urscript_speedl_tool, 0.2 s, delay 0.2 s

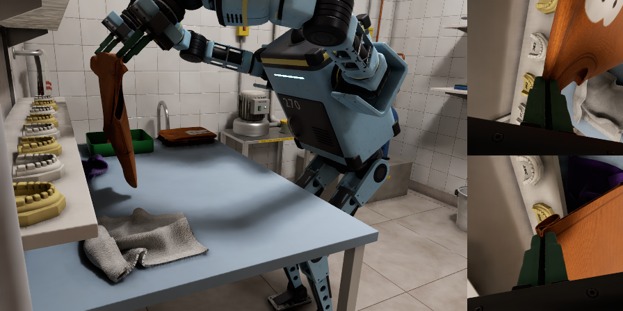R -411 16 1131, -62 72 -32, 64 70 31, 3. L -232 14 779, -63 70 -32, 63 71 32, 3. Base. Camera 1129, 1 28 96, 100 -3 0

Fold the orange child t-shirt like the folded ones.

speedl(in_tool([0.003, -0.006, 0.002, 0.01, 0.00, -0.01]), a=5) # right
rq_move(255) # right
speedl(in_tool([-0.001, -0.005, 0.002, 0.02, -0.01, -0.01]), a=5) # left
rq_move(254) # left
set_base([0.000, 0.000, 0.00])
